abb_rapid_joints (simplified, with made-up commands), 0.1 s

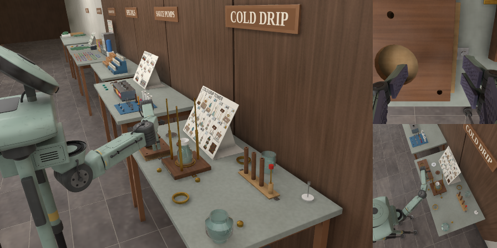R joints -20 94 -91 57 -90 91 78, 682 497 72, 7 0 -100, -1 -100 0, 75. Torso joints 600. Base. Camera 251 -1097 854, 35 86 -38, 91 -40 -7
MoveAbsJ [-19.8,94.1,-90.7,57.4,-89.8,90.9,77.7], v10, fine, tool0;
g_MoveTo 74.8;
Set_torso [600.2];
Set_base [0.0,0.0,0.0];

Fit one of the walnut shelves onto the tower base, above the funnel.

MoveAbsJ [-19.7,93.8,-90.9,57.5,-90.1,90.5,77.7], v20, fine, tool0;
Set_base [0.0,0.2,0.0];
